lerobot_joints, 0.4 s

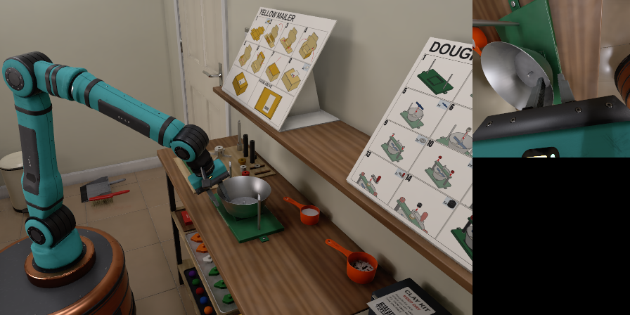R joints 36 5 106 18 53 -142, 650 -364 78, 37 4 -93, -92 -10 -37, 26. Base. Camera 431 -1336 722, 24 86 -45, 96 -28 -2
{"j1.pos": 36.4, "j2.pos": 5.3, "j3.pos": 106.3, "j4.pos": 18.5, "j5.pos": 53.4, "j6.pos": -141.7, "grip.pos": 24, "forward.pos": 0.0, "left.pos": 0.0, "turn_left.pos": 0.0}

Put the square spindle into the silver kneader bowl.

{"j1.pos": 35.8, "j2.pos": 3.6, "j3.pos": 101.3, "j4.pos": 8.2, "j5.pos": 67.4, "j6.pos": -139.8, "grip.pos": 24, "forward.pos": 0.0, "left.pos": 0.0, "turn_left.pos": 0.0}
